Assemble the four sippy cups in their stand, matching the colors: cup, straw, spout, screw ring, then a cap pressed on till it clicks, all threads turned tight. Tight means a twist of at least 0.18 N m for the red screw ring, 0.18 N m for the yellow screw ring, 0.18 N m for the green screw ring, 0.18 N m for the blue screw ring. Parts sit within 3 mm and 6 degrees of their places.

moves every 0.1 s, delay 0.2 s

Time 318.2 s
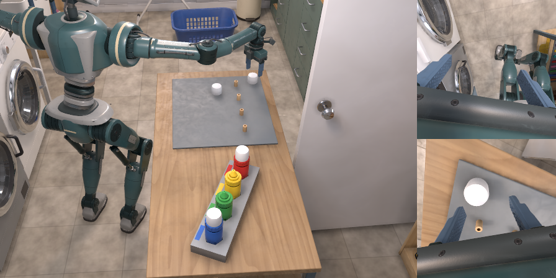C543 R552786678499600501560501420073e496730627 L297740733500600500595500468110e240718698

R500501502500500500500
hold
hold
hold
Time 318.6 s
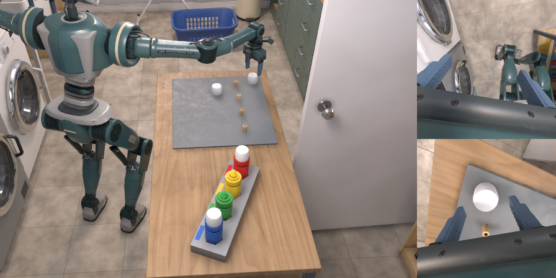C543 R552788681500600500561500421073e496731631 L297740733500600500595500468110e240718698

hold
R500500499
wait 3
R500507500
R500515500e500502502
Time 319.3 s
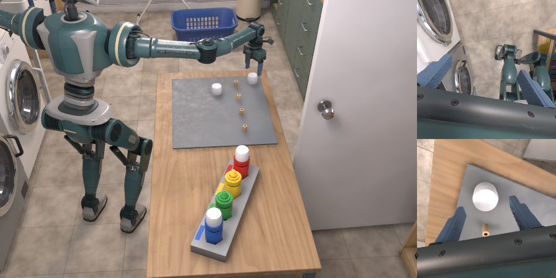C543 R552788681500600500561500421073e496731631 L297740733500600500595500468110e240718698

R500522501e499503503
R500524501500500500483
R500520500
R500514499500500500476
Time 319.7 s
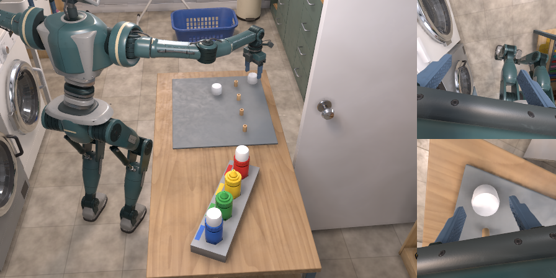C543 R552793681500600500561500420073e496732631 L297740733500600500595500468110e240718698

hold
hold
hold
R500492501
